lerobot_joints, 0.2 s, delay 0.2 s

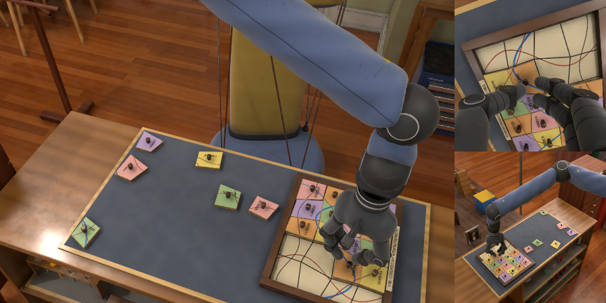R joints 96 6 -115 69 -69 14 -74, 895 59 869, 0 0 -100, -66 -75 0, 10, tips 0 -17 175, 15 16 177, -15 15 177. Torso joints 711. Base. Camera 1331 -193 1646, -68 1 -74, 1 100 0
{"j1.pos": 96.4, "j2.pos": 6.0, "j3.pos": -114.8, "j4.pos": 69.3, "j5.pos": -69.3, "j6.pos": 14.1, "j7.pos": -74.4, "grip.pos": 7, "thumb_x.pos": 0.0, "thumb_y.pos": -17.4, "thumb_z.pos": 174.7, "index_x.pos": 15.2, "index_y.pos": 16.0, "index_z.pos": 176.7, "middle_x.pos": -15.2, "middle_y.pos": 14.6, "middle_z.pos": 176.7, "t1.pos": 711.4, "forward.pos": 0.0, "left.pos": 0.0, "turn_left.pos": 0.0}

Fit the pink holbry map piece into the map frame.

{"j1.pos": 98.9, "j2.pos": 17.0, "j3.pos": -114.6, "j4.pos": 84.9, "j5.pos": -68.8, "j6.pos": 10.2, "j7.pos": -75.6, "grip.pos": 8, "thumb_x.pos": 0.0, "thumb_y.pos": -18.1, "thumb_z.pos": 175.7, "index_x.pos": 15.2, "index_y.pos": 16.7, "index_z.pos": 177.4, "middle_x.pos": -15.2, "middle_y.pos": 15.1, "middle_z.pos": 177.5, "t1.pos": 710.3, "forward.pos": 0.0, "left.pos": 0.0, "turn_left.pos": 0.0}
